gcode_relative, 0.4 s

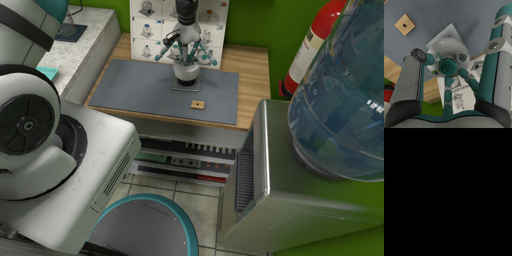R 659 0 139, 1 1 -100, 96 27 1, 48, tips 0 -32 146, 110 -35 132, 19 26 146, -19 26 146, -110 -36 132. Base. Camera 2 -266 704, 52 19 -83, 36 -93 2

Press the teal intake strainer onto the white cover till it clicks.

G91 G1 X-0.5 Y0.1 Z19.9 A0.0 B0.0 C0.0 S72.9
M100 (thumb) 0.0 -13.0 0.2
M100 (index) 1.3 -0.8 -1.3
M100 (middle) 8.0 10.1 -0.3
M100 (ring) -8.3 10.9 -0.1
M100 (little) -2.2 -0.5 -2.4
